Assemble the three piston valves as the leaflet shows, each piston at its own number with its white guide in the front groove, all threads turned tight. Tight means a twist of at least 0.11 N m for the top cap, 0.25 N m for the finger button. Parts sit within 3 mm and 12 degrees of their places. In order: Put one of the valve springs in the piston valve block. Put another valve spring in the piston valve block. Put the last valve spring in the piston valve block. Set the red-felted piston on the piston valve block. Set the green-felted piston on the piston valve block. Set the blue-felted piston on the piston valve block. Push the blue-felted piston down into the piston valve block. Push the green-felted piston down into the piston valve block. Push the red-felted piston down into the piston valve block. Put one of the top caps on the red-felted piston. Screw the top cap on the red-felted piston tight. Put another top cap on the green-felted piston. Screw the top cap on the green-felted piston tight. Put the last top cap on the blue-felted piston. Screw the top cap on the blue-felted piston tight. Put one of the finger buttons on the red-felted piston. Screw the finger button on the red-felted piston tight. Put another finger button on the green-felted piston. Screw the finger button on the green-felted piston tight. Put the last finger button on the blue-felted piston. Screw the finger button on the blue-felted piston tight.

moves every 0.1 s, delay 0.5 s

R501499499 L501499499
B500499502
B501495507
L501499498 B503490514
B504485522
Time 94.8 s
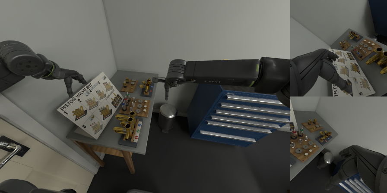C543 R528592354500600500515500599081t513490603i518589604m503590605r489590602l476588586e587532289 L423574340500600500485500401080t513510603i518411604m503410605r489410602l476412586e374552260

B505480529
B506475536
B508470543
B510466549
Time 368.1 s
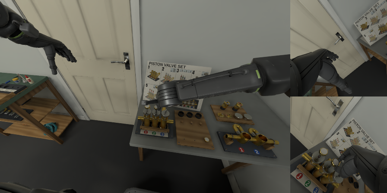C543 R516598332500600501505499600000t510537600i513550603m506538553r492536547l481535543e582525289 L423546340500600500485500401080t513510603i518411604m503410605r489410602l476412586e377533262

Rt508519484i510461471
R492499496t506508493i507472484m500500502r500499501l501499502
R490499496500498500500t503486504i501497499m500499506r500498505
Rt503471507i500515503l501498506
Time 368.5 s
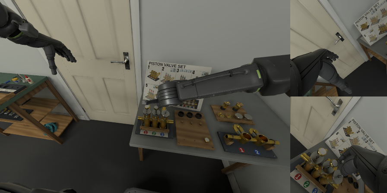C543 R516598332500600501505499600000t510546596i514548603m506538553r492536547l481535543e582525288 L423546339500600500485500401080t513510603i518411604m503410605r489410602l476412586e377533262

Rt503469507i499519503
Rt506466507i499518502r500500502
Rt510475503i500507500m499500504r500500502
Rt502496501i500499500l500500501
Rt499506500r500500502
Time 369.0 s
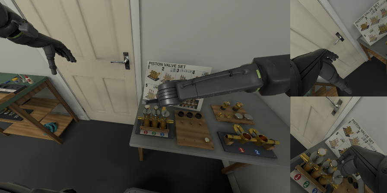C543 R515598332500600501504499600000t509542596i514548604m506537556r492535550l482534545e581525288 L423546339500600500485500401080t513510603i518411604m503410605r489410602l476412586e376533261

R503500500499500500500t498509500i500497500m500500501
R501498500499496500500t499506500
R500498499499482499500i500499499r500500501
R500498499500466500500i499499499e524505490
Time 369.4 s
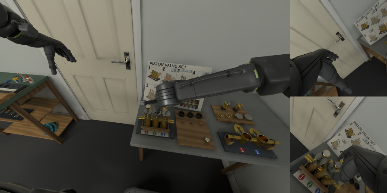C543 R514598332500600501503499600032t514507604i513566606m505537560r492534553l482533549e583526289 L423546340501600500485500401080t513510603i518411604m503410605r489410602l476412586e379533262

R502499499500454500500
R502499499501453501500
R502499499501467501500
R501499499501483501500
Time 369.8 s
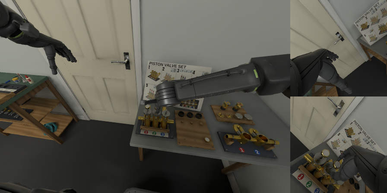C543 R514598332500600500500500600022t513515604i513563606m505537562r492534555l482533550e583526289 L423546340500600500485500401080t513510603i518411604m503410605r489410602l476412586e378533262

hold
R500500499
hold
R501500499500500500500
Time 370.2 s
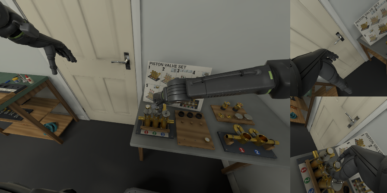C543 R514598332501600500454501589021t513516604i512562605m505537562r492534555l482533550e592528285 L424546340500600500485500401080t513510603i518411604m503410605r489410602l476412586e378533262

hold
hold
R501499499
hold
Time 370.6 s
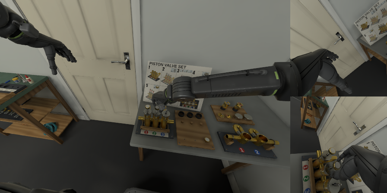C543 R514598332500600500446500584021t513516604i512562605m505537562r492534555l482533550e593529284 L423546340500600500485500401080t513510603i518411604m503410605r489410602l476412586e378533262

R502499499500501500500
hold
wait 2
Rt500503500i500496500
Rt500504500i500495500
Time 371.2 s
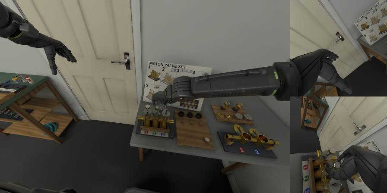C543 R514598332500600500446500584021t513516604i512562605m505537562r492534555l482533550e593529284 L423546340500600500485500401080t513510603i518411604m503410605r489410602l476412586e378533262

Ri500494500
Rt500504500i500494500
Ri500494500
Rt500503501i500498500
R501500499t500503500i500499499
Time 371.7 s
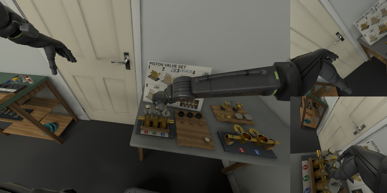C543 R514598332500600500447500585018t513518604i512560605m505537562r492534555l482533550e593529284 L423546340500600500485500401080t513510603i518411604m503410605r489410602l476412586e378533262

Rt500504500
Rt501511497i502486496
Rt503529488i506468486m500500498r500500498l500500498
Rt506543474i510456471m500500497
Rt507545470i511456466r500500497
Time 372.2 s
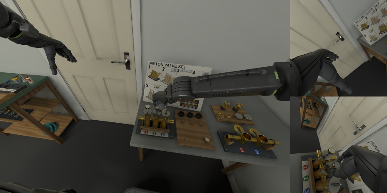C543 R514598332500600500447500585012t513522605i512556606m505537562r492534555l482533550e593529284 L423546340500600500485500401080t513510603i518411604m503410605r489410602l476412586e378533262

Ri511456466m500500497l501500498
Rt507543471i512454464r500500498
R500499499500501500500t507541473m500500497r500500498l501500498
R500499499500505500500t507540473r500500498l500500498e496496501
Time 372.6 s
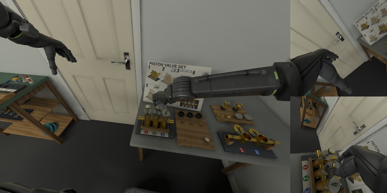C543 R514598332500600500447500585008t513524604i513554605m505537560r492534554l482533548e593529284 L423546340500600500485500401080t513510603i518411604m503410605r489410602l476412586e378533262

R500499499500510500500
R500499498500513500500m500500498r499500498l500500498
R500499498500515500500
R500499498500513500500
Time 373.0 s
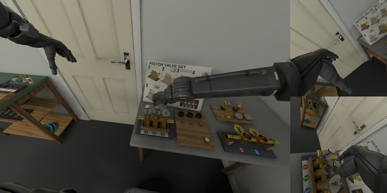C543 R514598332500600500447500585006t513528603i512557605m505537557r492534551l483533546e592529285 L423546340500600500485500401080t513510603i518411604m503410605r489410602l476412586e378533262

R500498499501512500500m500501498r500501498l500501499
R500498499501511500500
R500498499500511500500
R500499499500510500500
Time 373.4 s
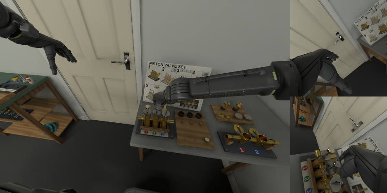C543 R514598332500600500458500591006t511528603i512557605m505537555r492534549l482533544e591528285 L423546340500600500485500401080t513510603i518411604m503410605r489410602l476412586e378533262

R500499499500510500500
R501499499500499500500
Rt514539473r500501499l500501500
hold
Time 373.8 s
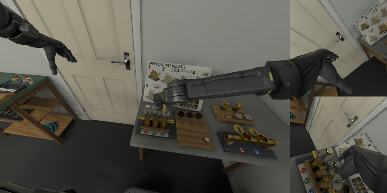C543 R514598332500600500470500595006t508528603i513557604m505538553r492535548l482534543e589527286 L423546340500600500485500401080t513510603i518411604m503410605r489410602l476412586e378533262

hold
hold
R500499498500504500500
R500499498500507500500t514540473i512452466
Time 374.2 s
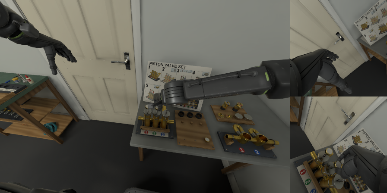C543 R514598332500600500473500596006t507528603i513557604m505538553r492535547l482534543e589528287 L423546340500600500485500401080t513510603i518411604m503410605r489410602l476412586e378533262

R500499498500510500500
R500499498500511500500
hold
hold
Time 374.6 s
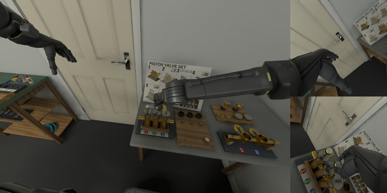C543 R514598332500600500473500596006t508528603i513557604m505538553r492536547l482535543e589528287 L423546340500600500485500401080t513510603i518411604m503410605r489410602l476412586e378533262

hold
Rt515540472
hold
hold
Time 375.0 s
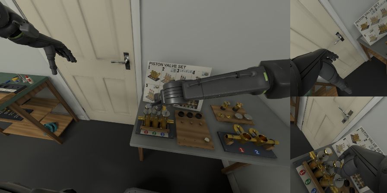C543 R514598332500600500484500599006t508529603i513557604m505538553r492536547l482535543e586527287 L423546340500600500485500401080t513510603i518411604m503410605r489410602l476412586e378533262

R499499499500504500500
R499499499500506500500
R499499499500509500500
R499499499500509500500t516540472i513453467
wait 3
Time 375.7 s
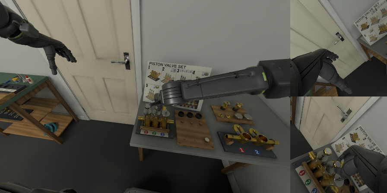C543 R514598332500600500486500599006t508529603i513557604m505538553r492536547l482535543e586527288 L423546340500600500485500401080t513510603i518411604m503410605r489410602l476412586e377533262

hold
R500499499500500500500t517540471
hold
hold
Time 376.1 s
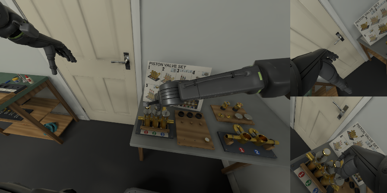C543 R514598332500600500494500600006t508529603i513557604m505538553r492536547l482535543e584527289 L423546340500600500485500401080t513510603i518411604m503410605r489410602l476412586e377533262

Ri514454468
Rt514538472
Rt505537474i511454468
hold
Rt505534477i510459473
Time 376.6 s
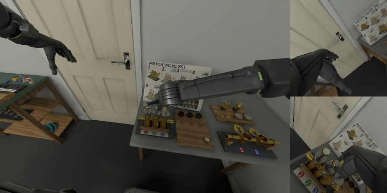C543 R515598332500600500494500600004t511530602i512557604m505538553r492536547l482535543e584527288 L423546340500600500485500401080t513510603i518411604m503410605r489410602l476412586e377533262

Rt506503499i503483493
R491498494t505485506i499506501
R491498493500500500500t505484505i499507501
Rt506484505i500507501
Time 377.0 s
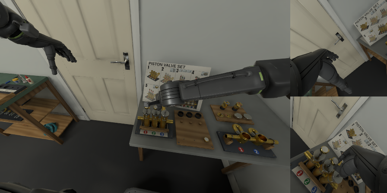C543 R515598332500600500495500600000t510547595i514549603m505538553r492536547l482535543e584527288 L423546340500600500485500401080t513510603i518411604m503410605r489410602l476412586e376533262

Rt505484506i500505501
Rt509481508i500504500
Rt507466510i499511501m500499504r500498502l500500502
Rt507459510m500498506r500499505l500498504
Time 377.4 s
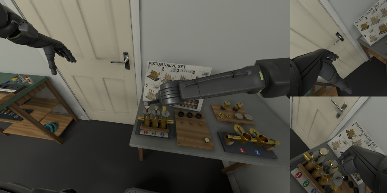C543 R515598332500600500495500600000t507546595i513553604m505538553r492536547l482535543e584527287 L423546339500600500485500401080t513510603i518411604m503410605r489410602l476412586e377533261

Rt511453508i500506500m500499506r500499504l500499503
Rt518457503i501500500m500500505l501498504
Rt505494500i500499500m500500504r500501503l501499503
Rt500511500r500500503
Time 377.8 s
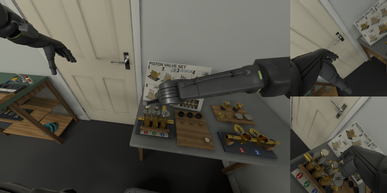C543 R514598332500600501496499600000t505543595i513560605m505538554r492535547l482535543e584527288 L423546339500600500485500401080t513510603i518411604m503410605r489410602l476412586e377533261

Rt496517501
Rt497511500r500500502l500500501
Rt497505500
Rr500500501
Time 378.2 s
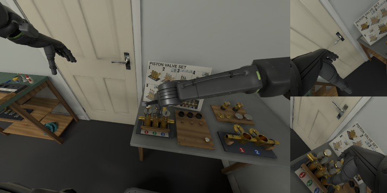C543 R514598332500600500495500600043t518496604i513566605m505536561r492534552l482533548e584527289 L423546340500600500485500401080t513510603i518411604m503410605r489410602l476412586e378533262

R501498499t499501500r500499501
R501496499
R501492499
R501487499
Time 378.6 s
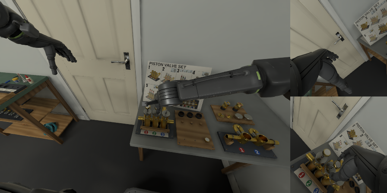C543 R514598332500600500495500600026t513512604i512565605m505536562r492534555l482533550e584527289 L423546340500600500485500401080t513510603i518411604m503410605r489410602l476412586e378533262

R501488508
R502492521
R502498524
R501502517
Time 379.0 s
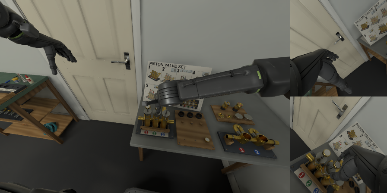C543 R514597332500600500495500600025t513513604i512565605m505536562r492534556l482533550e584527288 L423546340500600500485500401080t513510603i518411604m503410605r489410602l476412586e378533262

R501505506
R501505500
hold
hold
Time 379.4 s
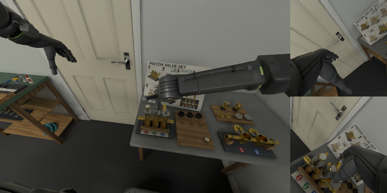C543 R514594337500600500495500600025t513513604i512565605m505536562r492534556l482533550e584527289 L423546340500600500485500401080t513510603i518411604m503410605r489410602l476412586e378533262

hold
R501496499t500501500i500499500e499495498
R502489499t501505500i501495500
R506485496501498500500t501513498i502487498m500500498r500500498l500500498
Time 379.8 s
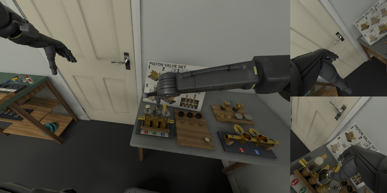C543 R514595339500600500495500600025t512513604i512565605m505536562r492534556l482533550e583528290 L423546340500600500485500401080t513510603i518411604m503410605r489410602l476412586e378533262

R514486493501497500500t500499500i500501500m500501500r499500500l500500501
R528493487500495500500i499504500r500500501l500500501
R541500482500494500500t499493501i499507501m500500501r500500501
R553507477500494500500e550506467
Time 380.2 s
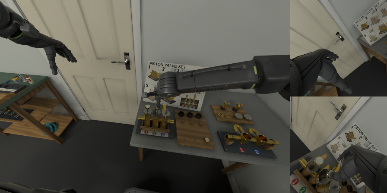C543 R514594339500600500495500600023t513514604i512564605m505536562r492534556l482533550e583526289 L423546340500600500485500401080t513510603i518411604m503410605r489410602l476412586e378533262

R559511475500493500500
R562515473500493500500
R563517472499493500500
R562520472499493500500e548525445
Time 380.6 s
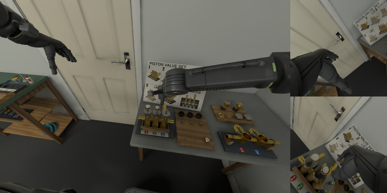C543 R522591336500600500491500600023t513515604i513564605m505537562r492534556l482533550e592526284 L424546340500600500485500401080t513510603i518411604m503410605r489410602l476412586e378533262

R561521473499493500500e544531441
R560524474500493500500e538537439
R559527475500493500500e533544437
R558531475500493499500e525542437
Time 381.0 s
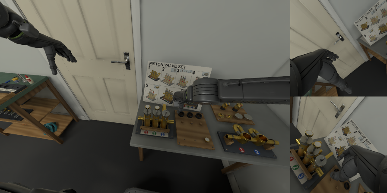C543 R541596327500600501483499598024t512514604i513564605m505536562r492534556l482533550e610531269 L423546340500600500485500401080t513510603i518411604m503410605r489410602l476412586e378533262

R556535476500493499500e517539441
R550541478500493499500e510532451
R541545482500493499500
R528546487500494499500
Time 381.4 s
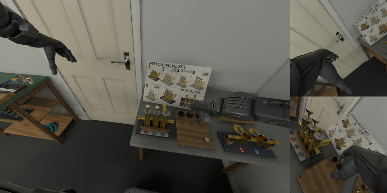C543 R562603319499600500474499597024t512514604i513564605m505536562r492534556l482533550e624543248 L423546340500600500485500401080t513510603i518411604m503410605r489410602l476412586e378533262

R516542492499495499500
R507533496
R502523498
R500513499
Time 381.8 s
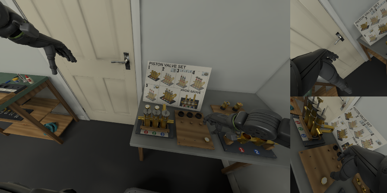C543 R579617312500600501466499594024t512514604i513564605m505536562r492534556l482533550e629555230 L423546340500600500485500401080t513510603i518411604m503410605r489410602l476412586e377533263

hold
hold
hold
hold
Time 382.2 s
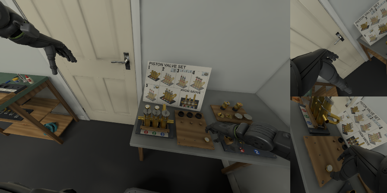C543 R583629310500600500462501593024t512514604i513564605m505536562r492534556l482533550e629557230 L423546340500600500485500401080t513510603i518411604m503410605r489410602l476412586e378533262

hold
hold
R499499500
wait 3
R500504500501500501500
R500509500
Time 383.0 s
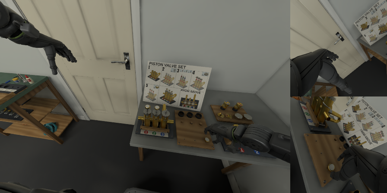C543 R583631310500600500462501593024t512514604i513564605m505536562r492534556l482533550e629557231 L423546340500600500485500401080t513510603i518411604m503410605r489410602l476412586e378533262

R500513500
R500515499
R500514499
R500512499
R500508499
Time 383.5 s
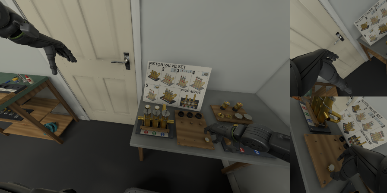C543 R583631311500600500462500593024t512514604i513564605m505536562r492534556l482533550e629557231 L423546340500600500485500401080t513510603i518411604m503410605r489410602l476412586e378533262

R500505499
hold
hold
hold
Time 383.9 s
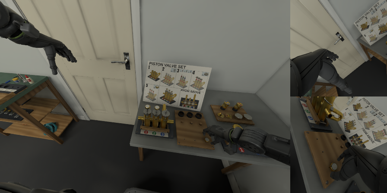C543 R583636311499600500462500593024t512514604i513564605m505536562r492534556l482533550e628558233 L423546340500600500485500401080t513510603i518411604m503410605r489410602l476412586e378533262

Rt500504500i500497500
Rt500506500i500495500
Ri500495500
Rt500505500i500495500
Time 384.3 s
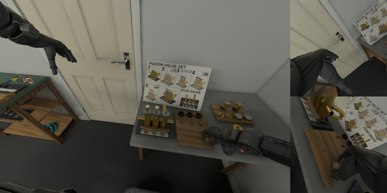C543 R583638311500600500462499593024t512514604i513564605m505536562r492534556l482533550e628559234 L423546340500600500485500401080t513510603i518411604m503410605r489410602l476412586e378533262

Rt500504500i500495500
Rt500504500i500495500
Rt500504500i500495500
Rt500499500
Rt500504499i500495499r500500499l500500499
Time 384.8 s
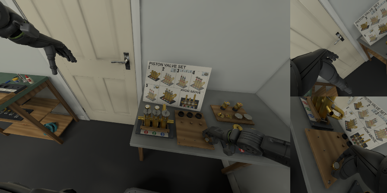C543 R583638311500600500462499593016t512520604i513559605m505536562r492534556l482533550e628559234 L423546340500600500485500401080t513510603i518411604m503410605r489410602l476412586e378533262

Rt501509497i501491497m500500498r500500498l501500498
R500498499t501514496i502489496m500500497r500500497
R500491499l501500498
R499481500i502489497m500500497r500500498l501500498
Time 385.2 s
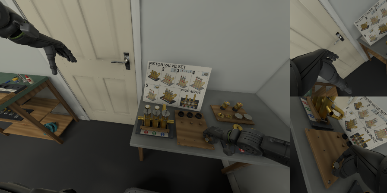C543 R583638311500600500462499593012t512522605i513556606m505536562r492534556l482533550e628559234 L423546340500600500485500401080t513510603i518411604m503410605r489410602l476412586e378533262

R496467501500498500500t501512497m500500497r500500498
R491455502500496500500i501488497r500500498l500500498
R483446505500493500500m500500497r500500498l500500498
R475444508500491500500
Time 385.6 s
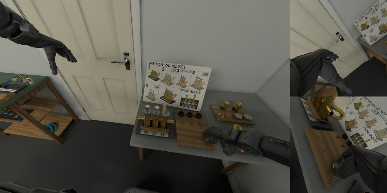C543 R583637311499600500462500593010t513523604i513554605m505536559r492533553l482533548e628558234 L423546340500600500485500401080t513510603i518411604m503410605r489410602l476412586e377533262

R468446511500489500500m500500498r500500498l500500498
R461449513500489500500
R456453515500489500500m500501498r500501498l500501499
R452457516500489500500
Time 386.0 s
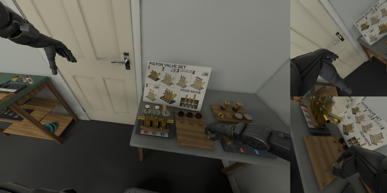C543 R580624312500600501459499591010t513523604i513555605m505536556r492533551l482533546e629556231 L423546340500600500485500401080t513510603i518411604m503410605r489410602l476412586e377533262

R449462517500489500500e485475547
R446466518500489501500e480475550
R444470519500489501500i502488496r500501499l500501499e475473551
R443474519500488501500
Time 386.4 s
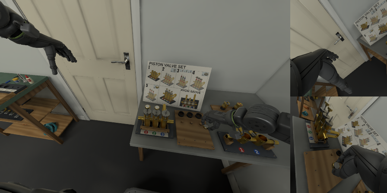C543 R568607316500600500448500585010t513523604i513555605m506537554r492533549l482533544e627551239 L423546340500600500485500401080t513510603i518411604m503410605r489410602l476412586e378533262

R445478519501488500500
R447483518501489500500
R454490515501489500500r499501499
R463498512500489501500
